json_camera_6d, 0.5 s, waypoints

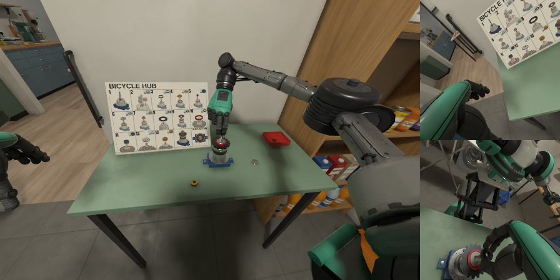R 44 -38 512, -6 79 61, -22 58 -78, 17, tips 16 30 124, 24 62 125, 7 63 125, -10 43 56, -22 41 51. L -368 76 283, -6 79 61, 41 57 -71, 96, tips 15 12 123, 21 -106 124, 4 -106 125, -13 -107 122, -28 -104 102. Base. Camera 447, 6 -79 -61
{"right": {"position": [0.044, -0.038, 0.512], "rotation": [0.973, 0.183, -0.143, -0.224, 0.580, -0.783], "gripper": 0.017, "thumb": [0.016, 0.030, 0.124], "index": [0.024, 0.062, 0.125], "middle": [0.007, 0.063, 0.125], "ring": [-0.010, 0.043, 0.056], "little": [-0.022, 0.041, 0.051]}, "left": {"position": [-0.368, 0.076, 0.283], "rotation": [0.910, -0.204, 0.360, 0.409, 0.574, -0.710], "gripper": 0.096, "thumb": [0.015, 0.012, 0.123], "index": [0.021, -0.106, 0.124], "middle": [0.004, -0.106, 0.125], "ring": [-0.013, -0.107, 0.122], "little": [-0.028, -0.104, 0.102]}, "base": [0.000, 0.000, 0.000]}

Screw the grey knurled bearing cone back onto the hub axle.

{"right": {"position": [0.044, -0.038, 0.512], "rotation": [0.902, -0.216, 0.373, 0.427, 0.566, -0.706], "gripper": 0.003, "thumb": [0.017, 0.047, 0.119], "index": [0.023, 0.054, 0.122], "middle": [0.006, 0.055, 0.122], "ring": [-0.010, 0.042, 0.056], "little": [-0.021, 0.041, 0.051]}, "left": {"position": [-0.368, 0.076, 0.283], "rotation": [0.911, -0.209, 0.356, 0.409, 0.574, -0.709], "gripper": 0.096, "thumb": [0.015, 0.012, 0.123], "index": [0.021, -0.106, 0.124], "middle": [0.004, -0.106, 0.125], "ring": [-0.013, -0.107, 0.122], "little": [-0.028, -0.104, 0.102]}, "base": [0.000, 0.000, 0.001]}
